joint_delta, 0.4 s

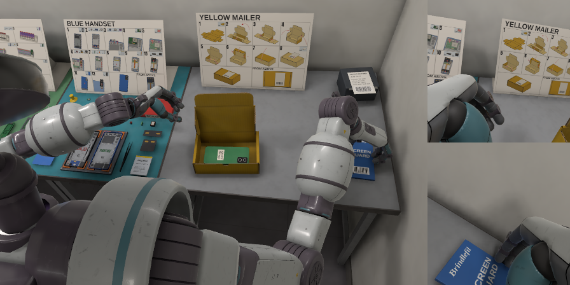R joints 35 27 14 93 -14 -103 69, 613 -657 26, 0 -1 -100, -5 -100 1, 60, tips 21 18 153, 30 97 155, 6 99 154. L joints 63 40 -63 120 23 -60 98, 663 -31 133, 11 -63 -77, -98 -18 0, 36, tips 22 -30 153, 30 -86 155, 6 -86 155. Torso joints 496. Base. Camera -84 -364 986, 58 17 -79, 16 -98 -10

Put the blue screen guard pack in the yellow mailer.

R502501500504500495497484t501510499i500494499m500495499 L500500500500500500500501t500500500i500499500m500500500 B500500500
